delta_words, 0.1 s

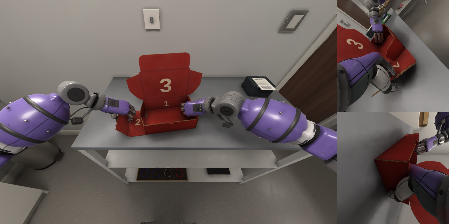R 110 419 396, 0 66 75, -98 14 -12, 4, tips 16 39 123, 21 59 124, 4 58 125, -13 57 121. L -200 413 325, -7 97 22, -98 -2 -20, 24, tips 15 -26 124, 21 -65 125, 4 -66 125, -13 -66 121. Base. Head 0 48. Camera 442, 0 74 67, 100 0 0

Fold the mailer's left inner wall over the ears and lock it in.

R right 1 down 7 tipaway 1 close 4t501525488i499487495m500493497r500498499 L right 7 down 3 tipleft 1 close 7t500491497i500504498m500501500r500503500 B500500500
